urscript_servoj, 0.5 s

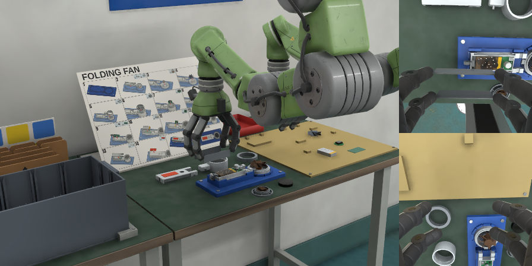R joints 4 -23 73 60 124 143 -48, 468 -225 895, 0 0 -100, -98 21 0, 75, tips 18 -50 146, 18 41 143, -18 39 141, -18 -39 141. L joints -22 -19 77 49 129 136 -131, 464 43 894, 0 -1 -100, -21 -98 1, 75, tips 18 43 146, 18 -48 146, -18 -46 146, -18 46 146. Torso joints 722. Base. Camera -369 913 1327, 68 -67 -31, -71 -70 -3
servoj([0.0700, -0.3958, 1.2781, 1.0473, 2.1636, 2.4940, -0.8343]) # right
rq_move(103) # right
set_thumb([0.018, -0.050, 0.146]) # right
set_index([0.018, 0.041, 0.143]) # right
set_middle([-0.018, 0.039, 0.141]) # right
set_ring([-0.018, -0.039, 0.141]) # right
servoj([-0.3789, -0.3232, 1.3383, 0.8563, 2.2574, 2.3744, -2.2911]) # left
rq_move(103) # left
set_thumb([0.018, 0.043, 0.146]) # left
set_index([0.018, -0.048, 0.146]) # left
set_middle([-0.018, -0.046, 0.146]) # left
set_ring([-0.018, 0.046, 0.146]) # left
set_torso([0.722])
set_base([0.000, 0.000, 0.0000])

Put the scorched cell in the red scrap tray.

servoj([-0.1350, -0.3656, 1.1988, 1.0965, 2.1616, 2.4942, -0.6303]) # right
rq_move(179) # right
set_thumb([0.018, -0.030, 0.131]) # right
set_index([0.018, 0.022, 0.131]) # right
set_middle([-0.018, 0.023, 0.131]) # right
set_ring([-0.018, -0.023, 0.131]) # right
servoj([-0.0998, -0.4676, 1.5261, 0.8397, 2.2076, 2.4379, -2.6173]) # left
rq_move(132) # left
set_thumb([0.018, 0.039, 0.146]) # left
set_index([0.018, -0.043, 0.146]) # left
set_middle([-0.018, -0.042, 0.146]) # left
set_ring([-0.018, 0.043, 0.146]) # left
set_base([0.000, 0.000, -0.0002])
